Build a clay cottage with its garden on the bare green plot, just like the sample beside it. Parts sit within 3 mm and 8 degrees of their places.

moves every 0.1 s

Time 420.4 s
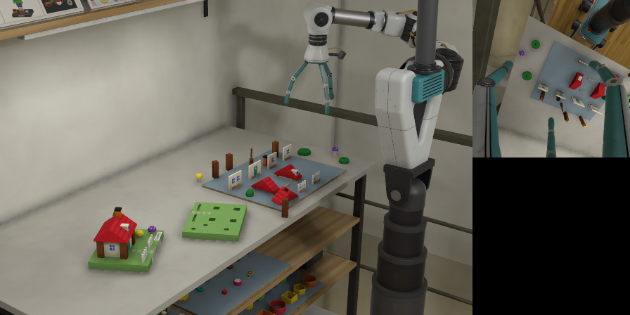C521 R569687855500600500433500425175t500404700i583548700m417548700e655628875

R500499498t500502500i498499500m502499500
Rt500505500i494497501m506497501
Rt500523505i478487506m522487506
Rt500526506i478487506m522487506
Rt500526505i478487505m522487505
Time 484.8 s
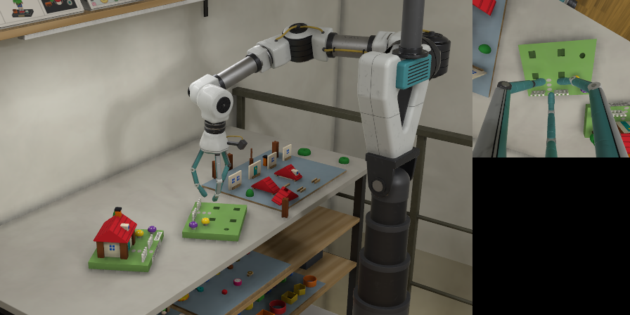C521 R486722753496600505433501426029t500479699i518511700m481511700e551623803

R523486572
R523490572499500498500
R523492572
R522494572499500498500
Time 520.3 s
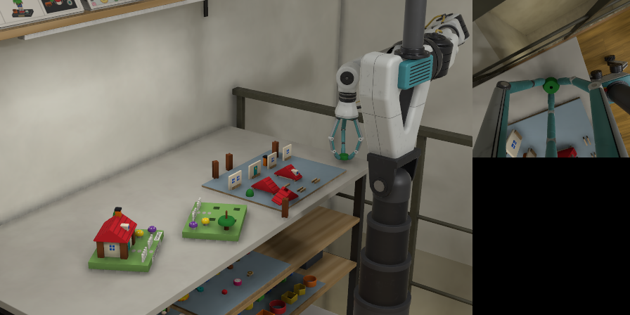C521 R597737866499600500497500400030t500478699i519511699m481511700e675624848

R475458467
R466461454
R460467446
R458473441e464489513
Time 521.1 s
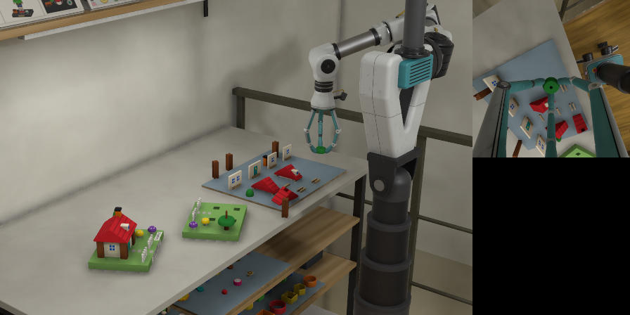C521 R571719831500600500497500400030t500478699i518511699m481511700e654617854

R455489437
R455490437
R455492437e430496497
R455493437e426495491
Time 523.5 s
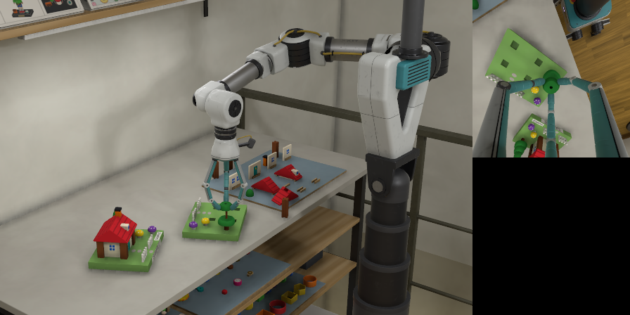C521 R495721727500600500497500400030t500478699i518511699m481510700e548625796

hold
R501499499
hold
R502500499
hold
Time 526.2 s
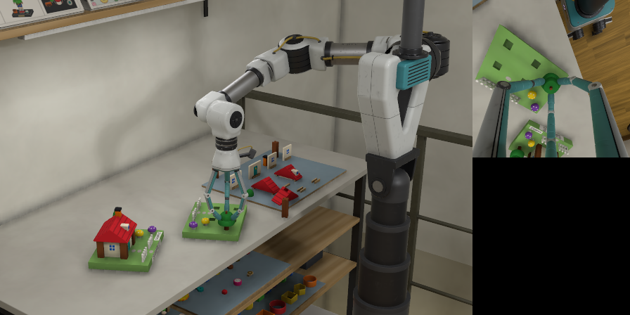C521 R496728727500600500497500400030t500478699i518511699m481510700e548630795

hold
Rt500505499i493496498m508496497
Rt500501500i498499500m502499500
Rt500499500i501500500m499500500
Rt500499500i501501500m499501500
Rt500498500i502501500m498501500
Rt500498500i502501500m498501500
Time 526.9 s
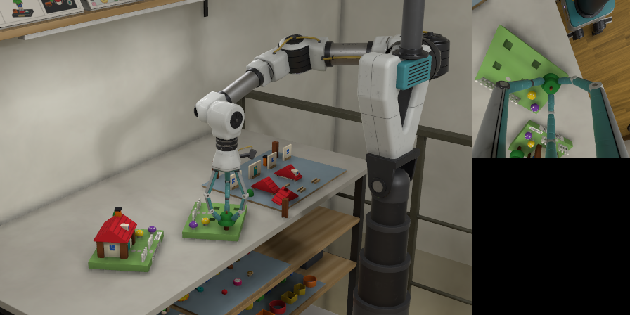C521 R496729727500600500497500400035t500476699i520512700m479512700e548630795

Rt500495500i504503500m496503500
Rt500496500i504502500m497502500
Rt500498500
hold
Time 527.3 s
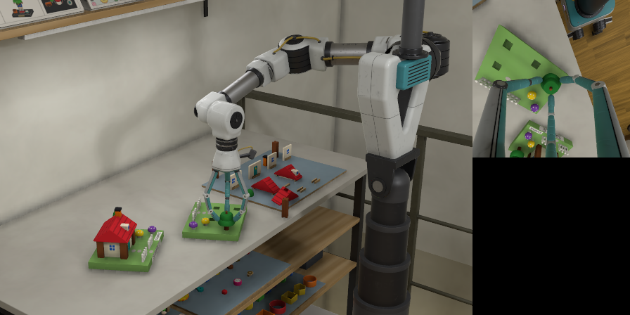C521 R496729727500600500497500400044t500471699i525514700m475514700e548630795

R500496499
R500487499
R502477504
R506472520
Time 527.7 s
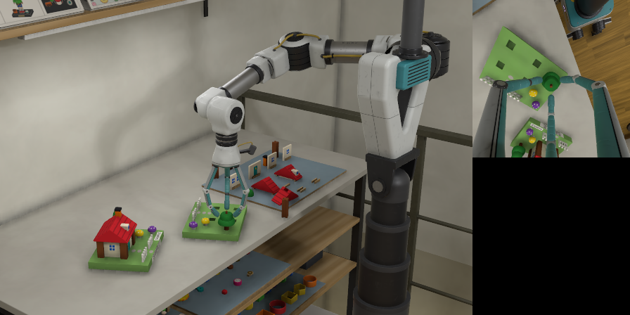C521 R496724727499600500497500400044t500472699i525514700m475514700e548628795

R512473539
R516481558
R520489568e531486553
R521496572
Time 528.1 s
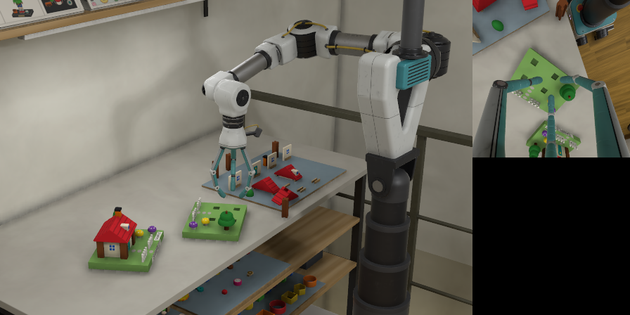C521 R501718747499600500497500400044t500472699i525514700m475514700e555622810

R522501573
R521505573
R520509572
R520514570
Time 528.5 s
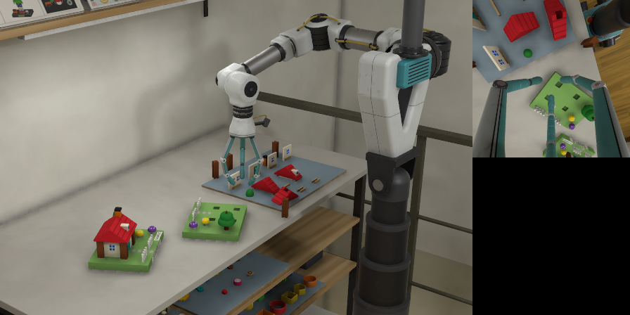C521 R507720772499600499497499400044t500472699i525514700m475514700e569621828

R519520565501500499500
R516526554
R511529540
R507529524
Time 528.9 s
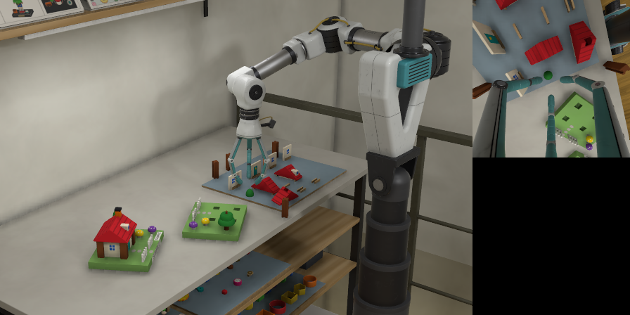C521 R513729790500600500497500400044t500472699i525514700m475514700e581625837

R504523512
R502514503
hold
hold
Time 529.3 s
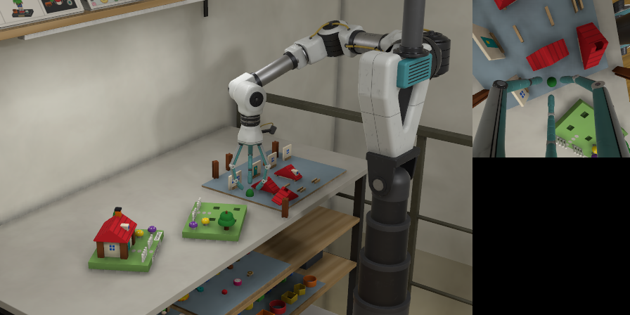C521 R513734792500600500497500400044t500472699i525514700m475514700e582628838

R500500498
hold
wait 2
R500505499t500504500i496498500m503498500
R501512499t500504499i494497498m506497498
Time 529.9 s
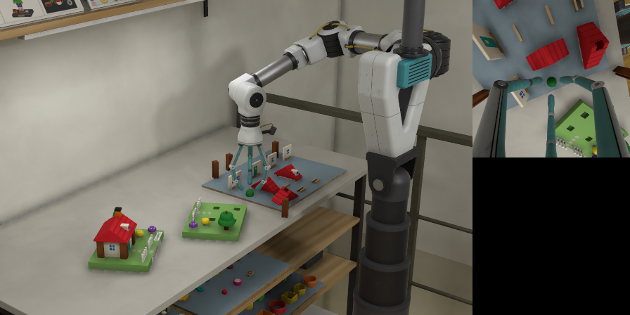C521 R513735792500600500497500400040t500474699i523513700m477513700e582628838

R501517500t500513497i483490495m517490495
R501516499t500502499i497498499m503498499
R500510499500500500500t500508498i490494497m510495497
Rt500494502i509506503m491505503
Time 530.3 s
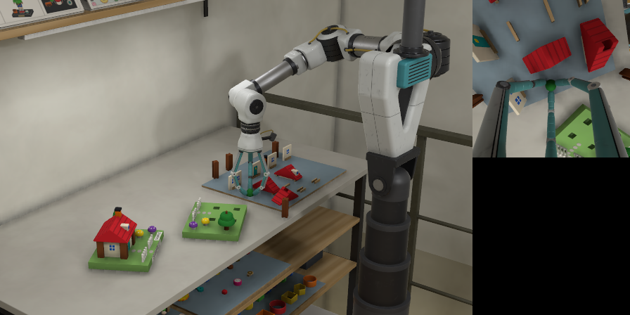C521 R513740792500600500497500400020t500481697i513507697m487508697e581632837

hold
Rt500494502i509506503m491505503
Ri503501501m497502501
Ri500499500
Rt500505500i495497500m505497500
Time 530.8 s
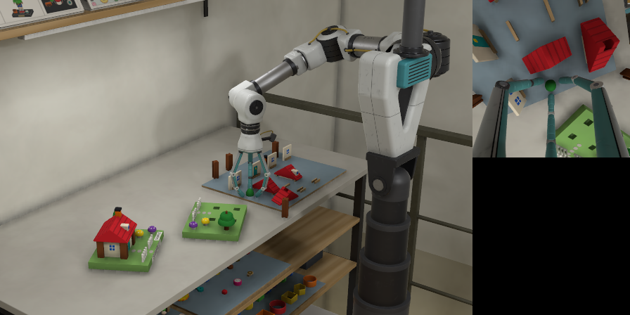C521 R513741792500600500497500400037t500475699i522512700m478513700e581632837

hold
Rt500505500i495498500m505497500
Rt500505500i495497500m505497500
Rt500505500i495497500m505497500
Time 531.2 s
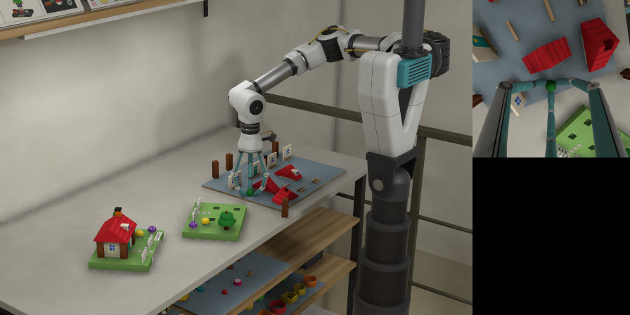C521 R513741792500600500497500400026t500481699i517510700m483509700e581632837

Rt500505500i495497500m505497500
Rt500502499i497498498m503498498
Rt500506498i492495497m508496497
R500494499
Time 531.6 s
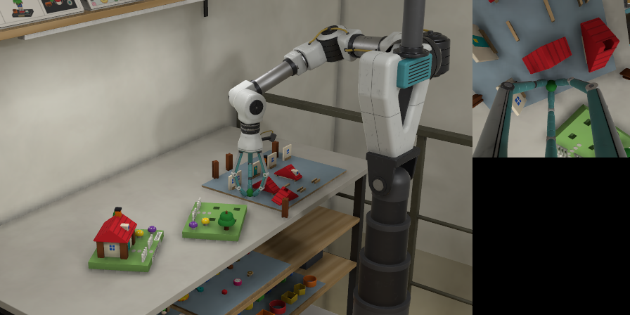C521 R513741792500600500497500400021t500483700i515508700m485508700e581632837

R500485498
R498472491
R495461481e494477498
R490456465i493496497
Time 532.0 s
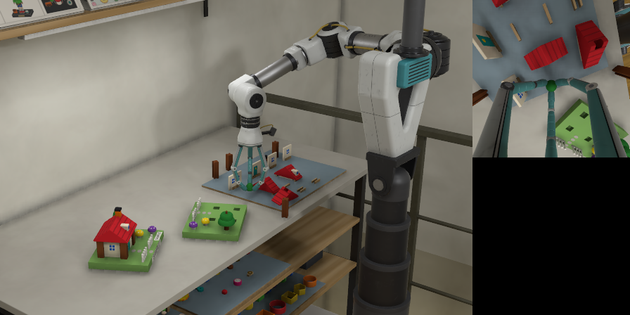C521 R513733790500600500497500400020t500484699i514508700m486508699e581628837

R486458450
R483465437
R481474431
R480482427
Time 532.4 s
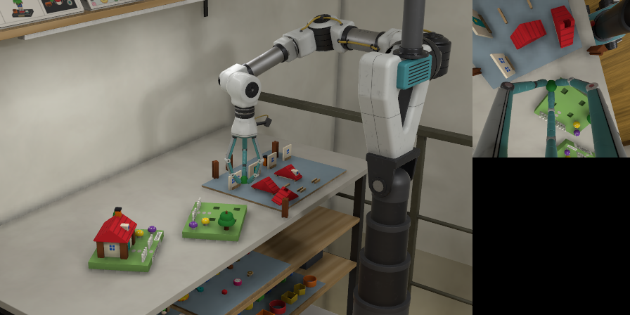C521 R508721772500600500497500400020t500484699i514508699m486508699e570621829

R480488426
R480492426
R481494427
R482498432
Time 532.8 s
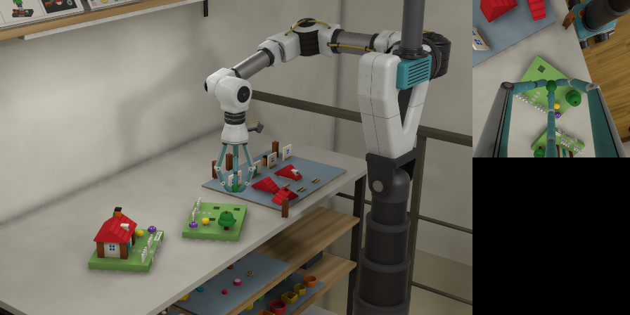C521 R501718747501600500497500400020t500484699i514508699m486508699e556622812

R484501439
R487505452
R491509466
R495509480
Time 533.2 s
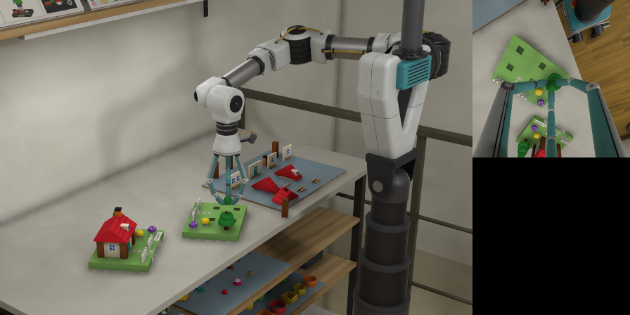C521 R496719730501600500497500400020t500484699i514508699m486508699e549624797

hold
R500502496
R501500499
hold
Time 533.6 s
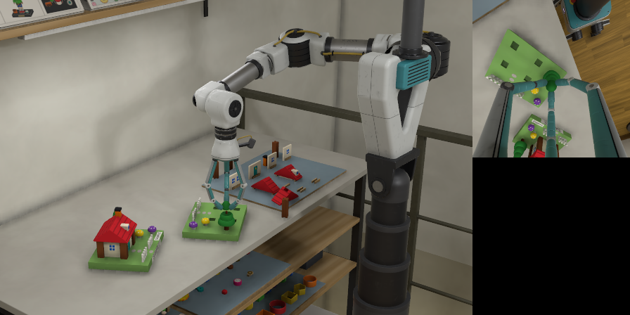C521 R495721727500600500497500400020t500484699i514508699m486508699e548625795

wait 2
R501500499
R500501498
R500502498
R500503498
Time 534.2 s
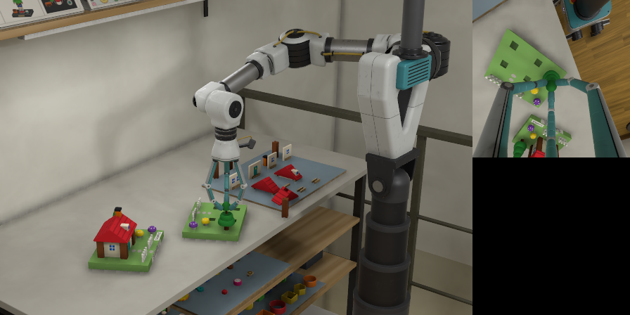C521 R495722727500600500497500400020t500484699i514508699m486508699e548626795

R501503499t500505498i493496498m507495497
R501503499
R501504500
R501505500
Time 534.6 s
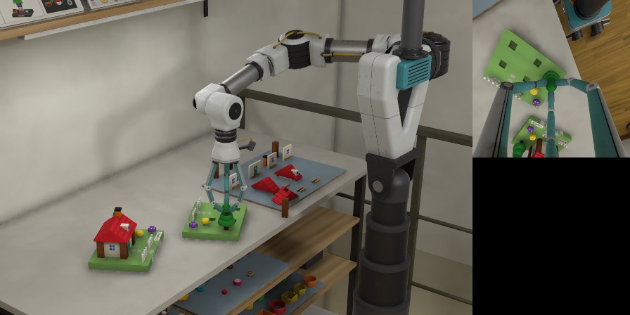C521 R495723727500600500497500400020t500484699i514508699m486508699e548627795

R501506500
R500505499
R500504499
hold
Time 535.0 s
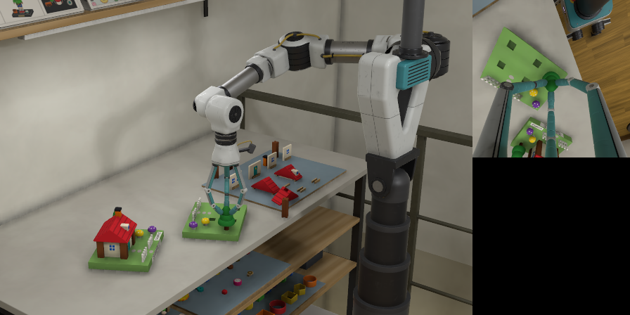C521 R495725727500600500497500400020t500484699i514508699m486508699e548628795

hold
Ri494496498m506497498
Rt500502499i497498499m503499499
Rt500499500i501500500m499500500
Ri501501500m499500500
Rt500498500i502501500m499501500
Rt500498500i502501500m498501500
Rt500497500i503502500m497502500
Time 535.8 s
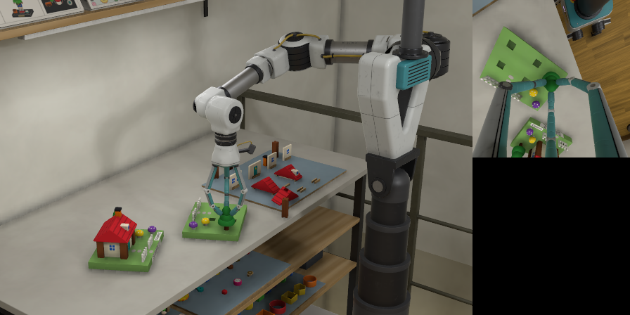C521 R495725727500600500497500400025t500481699i516510699m484509699e548628795

hold
R501498499t500498500i502501500
R501491499m499501500
R501480499
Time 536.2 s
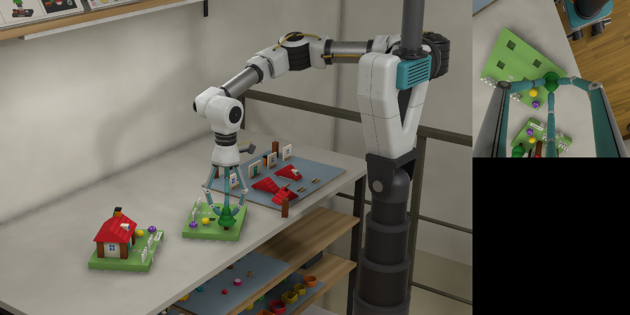C521 R495725727500600500497500400030t500479699i519511700m481510699e548628795

R509469506500498500500
R521461515500495500500t500499500
R538465527500489500500e521473542
R552475537500483500500e529474551
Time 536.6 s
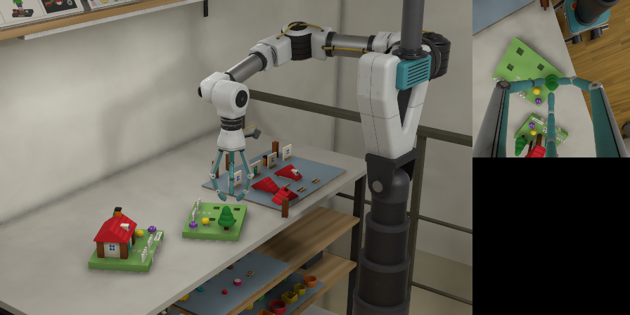C521 R501714731500600500502500400031t500478699i519511700m481511699e551620802

R561488543500478499500e535483555
R565498546500474499500
R565508545500473499500
R563516544500474499500
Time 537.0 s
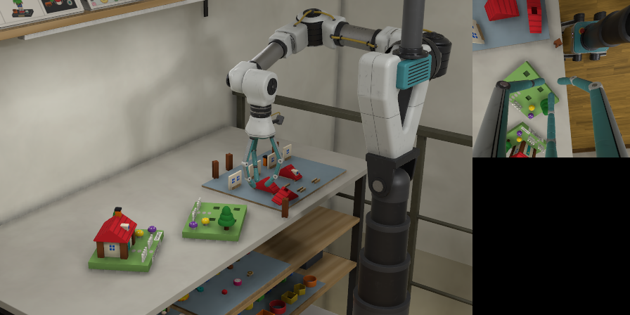C521 R522712747499600500530500405032t500477699i519511700m481511699e564615822

R554525537500479499500
R542532528501484499500
R527534517501490499500
R514531508
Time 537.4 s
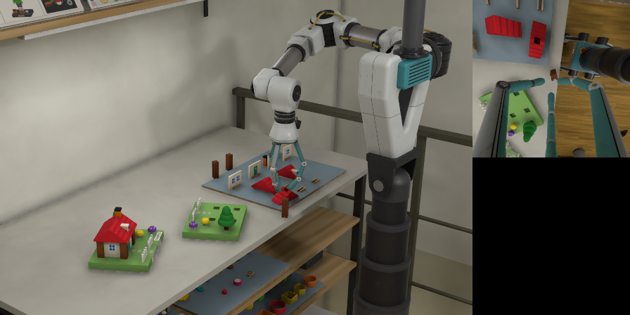C521 R537720757499600500548500412032t500477699i519511700m481511699e575619833

R506521502
hold
hold
R500500499
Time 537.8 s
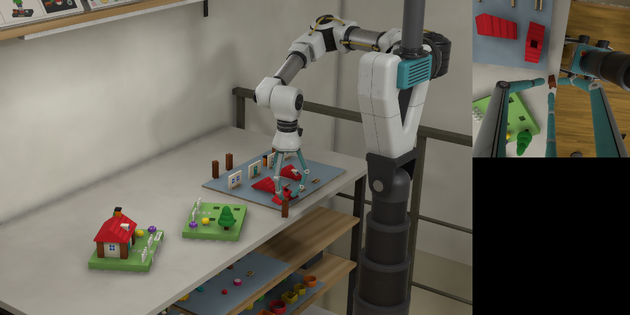C521 R539727759500600500551500414032t500477699i519511700m481511699e575623833

hold
hold
hold
R500504498
R500508498500501500500e499503499
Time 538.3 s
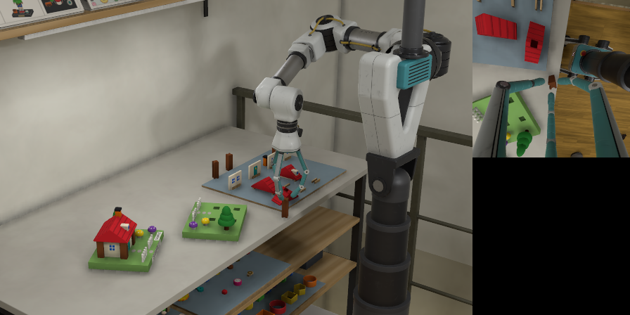C521 R539728759500600500550500414032t500477699i519511700m481511699e575623833

R500511498
R500510499
R500507499
hold
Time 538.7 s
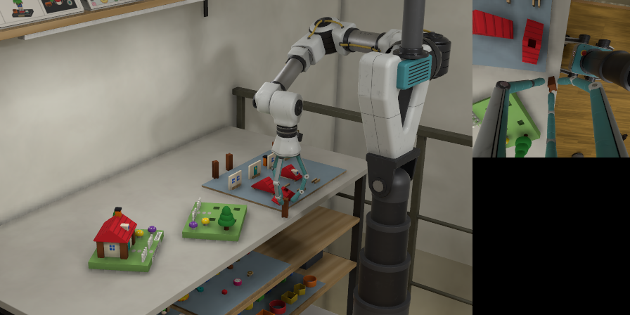C521 R539731759500600500550500413032t500477699i519511700m481511699e574624833

hold
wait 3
Rt500504500i496497500m504498500
hold
Ri496498500m504498500
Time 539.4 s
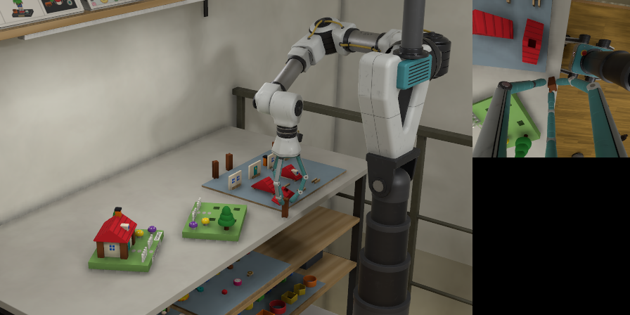C521 R539731759500600500550500413024t500481699i516509700m484509699e575625833

Rt500504500i495498500m504498500
Ri495498500m504498500
Rt500504500i496497500m504498500
Rt500501500i498499499m501499499
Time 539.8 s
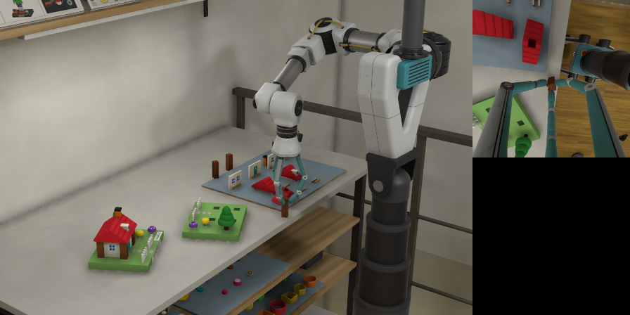C521 R539731759500600500550500413018t500484699i513508700m487508700e575625833

Rt500503499i495497498m505497498
R498494499
R496486499t500504499i494496498m506496498
R485478499500499500500
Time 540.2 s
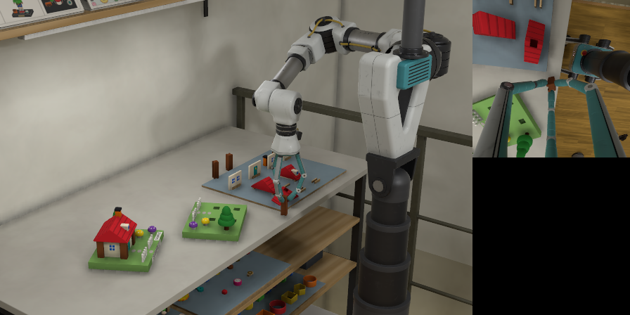C521 R538729759500600500550500413017t500484699i512507699m487508699e575624833

R468475500500497500500
R449478501500495500500m505497499
R435484502500493500500
R433492502500492500500
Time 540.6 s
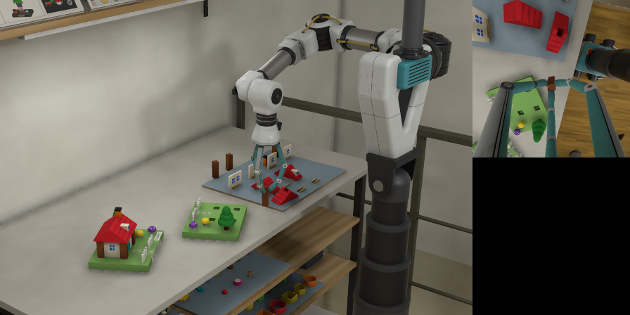C521 R524723760500600500554500416017t500484699i512507699m487508700e571621829

R438497501500493500500
R450502501500495501500
R464506500
R478507500500499501500
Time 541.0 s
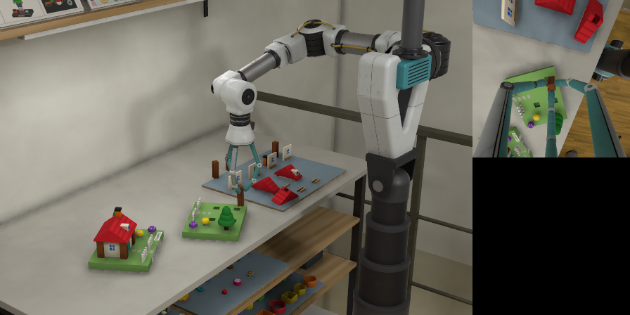C521 R505723760501600500560499420017t500484699i512507699m487508700e564624822

hold
hold
R500500499i496496498m504496498
hold
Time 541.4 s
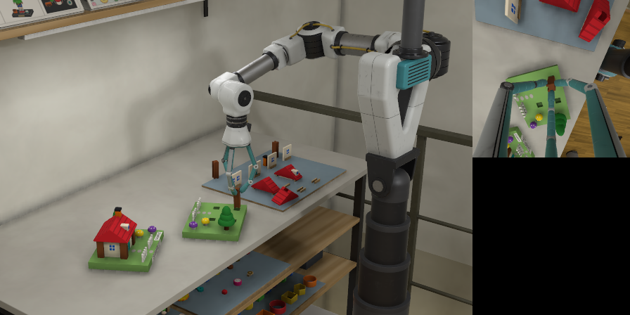C521 R503724761500600500560500420017t500483699i512507699m487507700e563625821

hold
hold
R500499498501500501500
R501500496503499503500
R501501495505497504500
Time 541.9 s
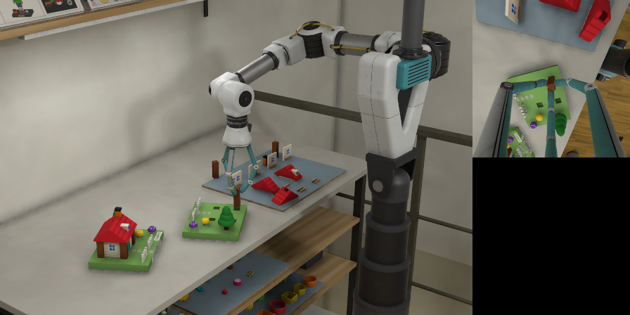C521 R503724761499600501560501420017t500483699i512506699m487507699e563625821

R502502495
R501502496503499502500
R501503498
R500503499
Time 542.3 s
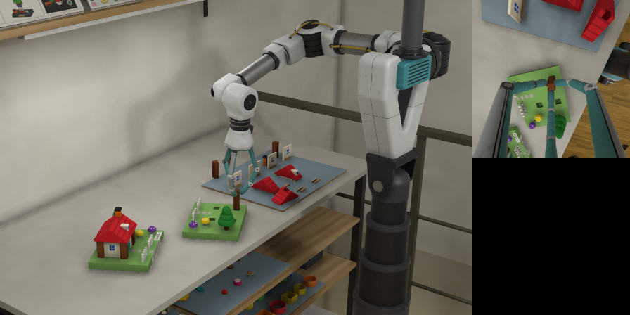C521 R503725760496600504561506421017t500483699i512506699m487507699e562624819

R500504499
R500505499
R500506498
R500506499
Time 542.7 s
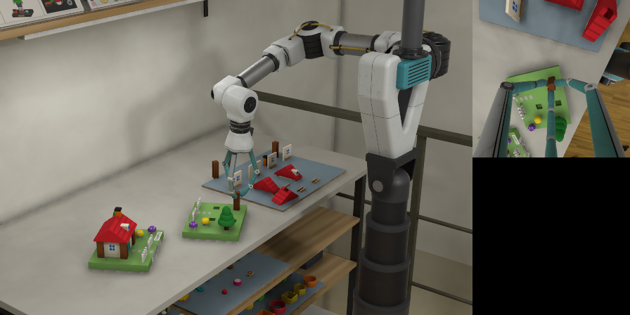C521 R503727760496600505561506421017t500483699i512506699m487507699e562625819

R500505498
R500503499
hold
hold
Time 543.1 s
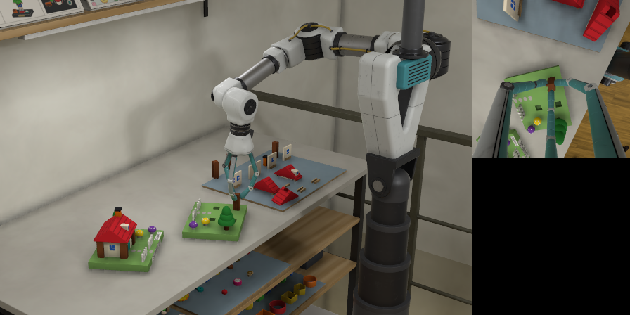C521 R503729760496600505561506421017t500483699i512507699m487507699e561626819

Rt500503499i498498499m502498499
Rt500501500i499500500m501500500
Rt500499500i501500500m499500500
Rt500498500i501501500m499501500
Rt500497500i502501500m498501500
Rt500497500i503501500m497501500
Rt500496500i506503500m495503500
Rt500498500
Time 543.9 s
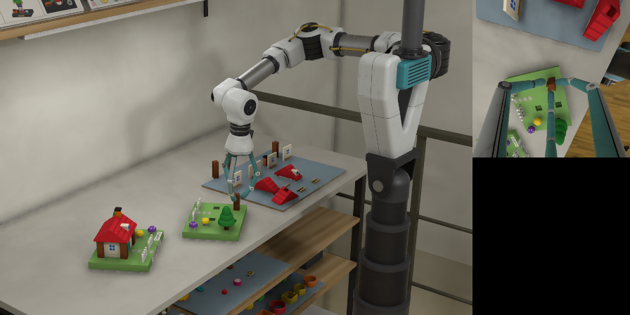C521 R503729760496600505561506421026t500479700i516509699m483509700e562626819

hold
Ri501501500
R500495499
R500485499e500489500
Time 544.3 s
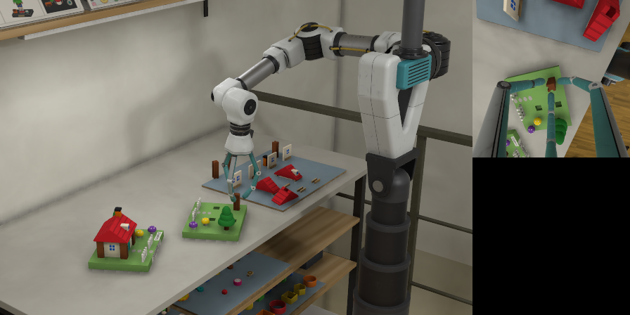C521 R503728760496600505561506421031t500478700i519511699m481511700e562626819

R498475506500499500500
R494468522500497500500
R490471540500494499500
R485478558499490499500
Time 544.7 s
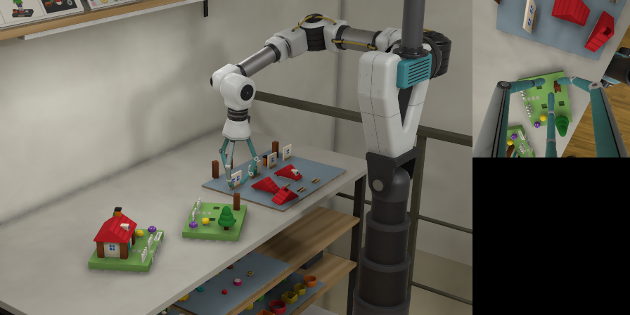C521 R501719768496600504565506424031t500478700i519511699m481511700e564620823

R482486568499486498500
R480492573499483498500
R481496573499481498500
R481499573499479498500
